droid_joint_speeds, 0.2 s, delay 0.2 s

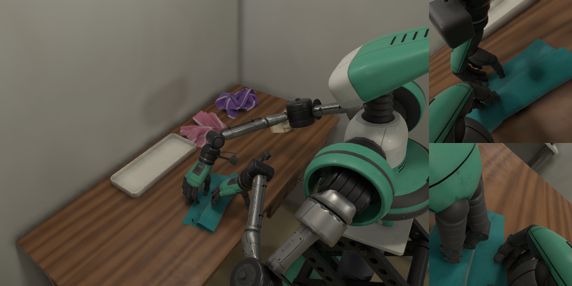R joints 74 0 -78 59 81 -54 -31, 521 170 795, 0 -1 -100, 14 99 -1, 31, tips 16 23 124, 21 69 125, 4 69 125, -12 71 122, -27 72 109. L joints 34 54 -50 138 22 -92 71, 392 153 825, -5 0 -100, -99 -14 5, 96, tips 15 12 123, 21 -106 124, 4 -107 125, -13 -107 122, -28 -103 103. Torso joints 221. Base. Camera -19 814 1708, 46 -63 -62, -83 -56 -4

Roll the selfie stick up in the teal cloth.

[0.01, -0.06, 0.03, -0.13, 0.03, -0.01, -0.08, 0.65, -0.006, 0.007, 0.000, 0.001, 0.006, 0.002, 0.000, 0.000, 0.000, 0.000, 0.000, 0.000, 0.000, 0.000, 0.000, 0.00, 0.00, 0.00, 0.00, 0.00, 0.00, 0.00, 0.00, 0.000, 0.000, 0.000, 0.000, 0.000, 0.000, 0.001, 0.005, 0.000, 0.000, 0.000, 0.000, 0.000, 0.000, 0.000, 0.000, 0.000, 0.000, 0.00]
